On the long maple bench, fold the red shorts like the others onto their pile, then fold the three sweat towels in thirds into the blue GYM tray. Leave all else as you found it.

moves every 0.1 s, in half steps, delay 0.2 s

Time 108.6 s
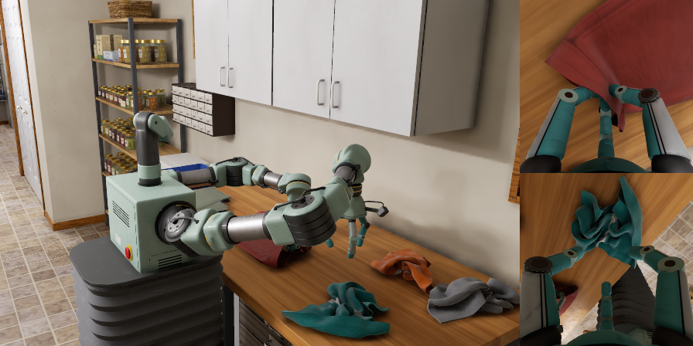C516 R555638557500600500416500445074t500455646i539522646m461522647e522595496 L521676641490598517446480582005t500512644i507496642m491494644e473620675

L471444542494500499500
L470444545495500496500
L470444548495500496500
L470444548495500496500
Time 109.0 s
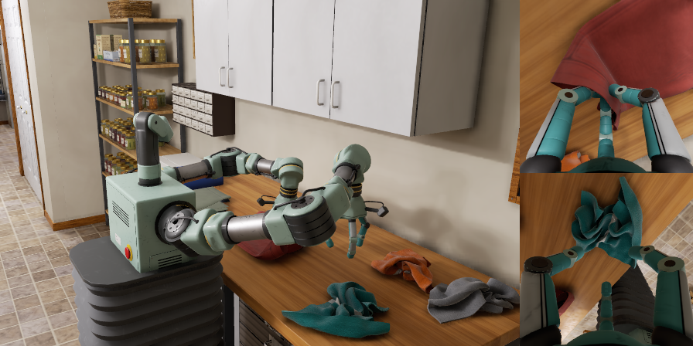C516 R556638557500600500416500445074t500455646i539522646m461522647e522595496 L517667647491599514446483583004t500512644i507496642m491494644e467613684

L469446546
L470446545496500498500
L470448548493500497500
L470446548491500494500
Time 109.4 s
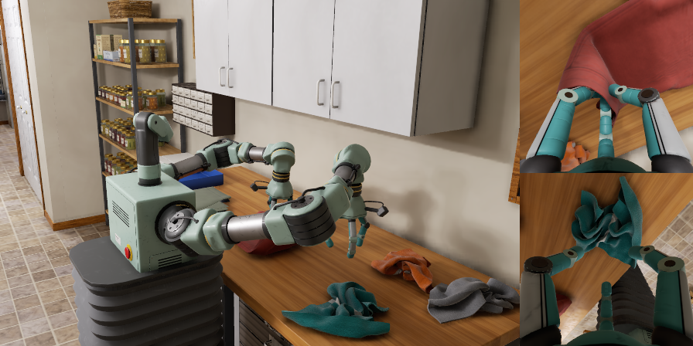C516 R555638557500600500416500445074t500455646i539522646m461522647e522595496 L511656657494599511446488583004t500512644i507496642m491494644e460607693

L468444549488500494500
L467438550488500494500
L465438551488500494500
L467438550489500491500
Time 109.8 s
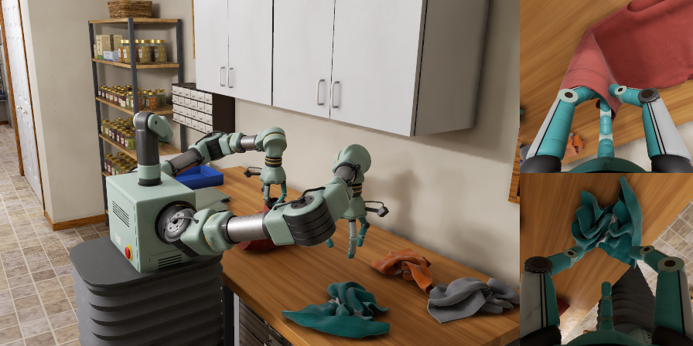C516 R556638557500600501416500445074t500455646i539522646m461522647e522595496 L507647665497600505445494584004t500512644i507496642m491494644e451602701

L467444550489500491500
L468448552487500492500e451494532
L468456552488500494500
L468468552487500492500
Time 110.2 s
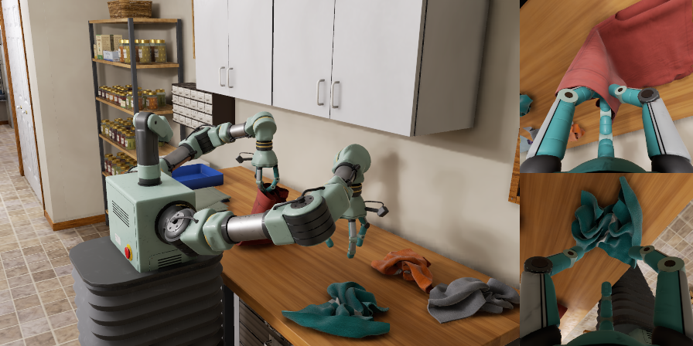C516 R555638557500600500416500445074t500455646i539522646m461522647e522595496 L500635675503600497445504584004t500512644i507496642m491494644e440598708

L467482550486500490500
L466498553482500488500
L466516553478500486500
L466532553477500484500
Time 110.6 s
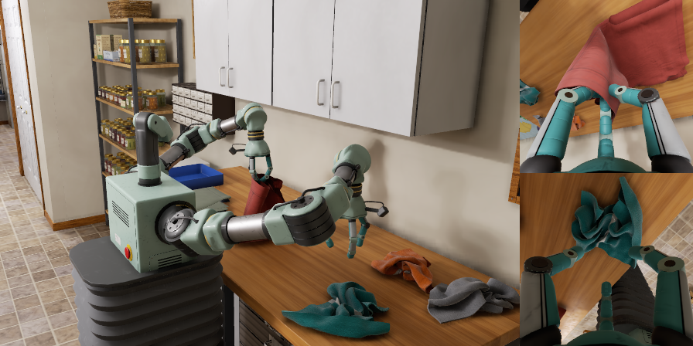C516 R556638557500600501416500445074t500455646i539522646m461522647e522595496 L495630683508599489446513583004t500512644i507496642m492494644e430599714

L466548553475500486500
L467554550474500484500m524516480
L467558550474500484500
L468556549476500483500
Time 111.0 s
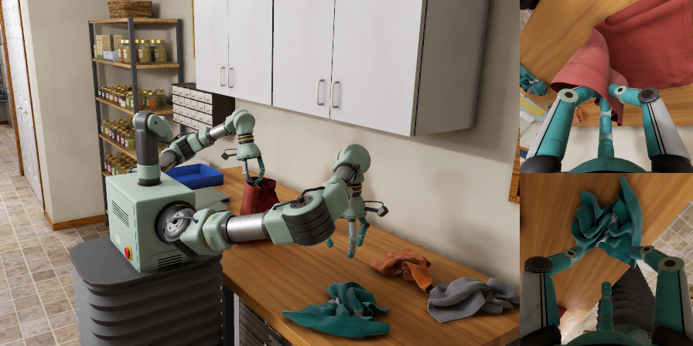C516 R555638557500600501416500445074t500455646i539522646m461522647e522595496 L489637694518595473448533579004t500512644i507496642m492494643e418610722

L468554549477500484500
L470550548478498486500
L472550547478498486500
L472550547480500485500
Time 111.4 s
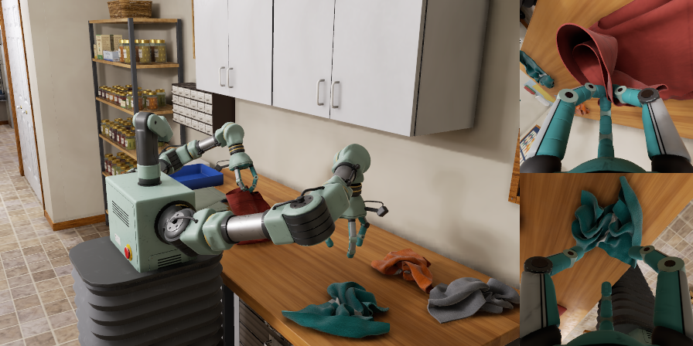C516 R555637557500600500416500445074t500455646i539522646m461522647e522595496 L484647703528586458453550572004t500512644i507496642m492494643e404624726

L472550547481500487500
L472548544481500487500
L476542536483500490500
L481532525487500492500
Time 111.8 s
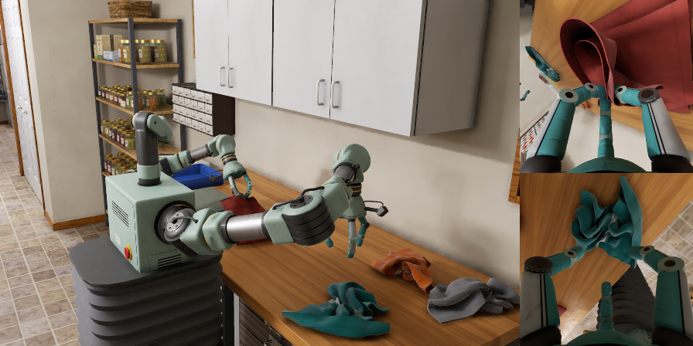C516 R555637557500600500416500445074t500455646i539522646m461522647e522595496 L479657712535577447458564564004t500512644i507496642m492494643e394633726

L489516512
L495504503498500497500
hold
hold
